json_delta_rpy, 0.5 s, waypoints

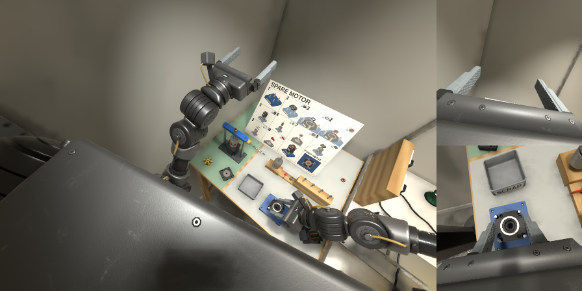R 347 -127 50, 16 55 -82, 96 -27 1, 56. L 544 138 502, 93 -30 20, -32 -95 7, 110. Base. Camera 112 31 750, 48 24 -85, 44 -90 0

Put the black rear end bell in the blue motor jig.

{"right": {"position": {"x": -0.5, "y": -0.3, "z": -13.8}, "grip": 0.42}, "left": {"position": {"x": 0.0, "y": 0.1, "z": 0.0}, "rotation": {"roll": -0.3, "pitch": 0.3, "yaw": -0.1}}}
